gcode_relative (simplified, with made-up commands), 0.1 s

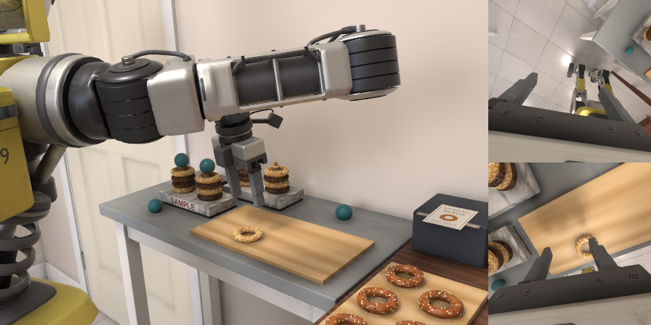R 336 -240 920, 13 -7 -99, -52 -85 -1, 66. L 300 269 1140, 0 0 -100, 0 -100 0, 110. Base. Camera -439 -580 1233, 88 39 -28, 39 -92 -6

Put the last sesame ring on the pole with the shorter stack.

T1 G91 G1 X-9.5 Y-3.7 Z-7.9
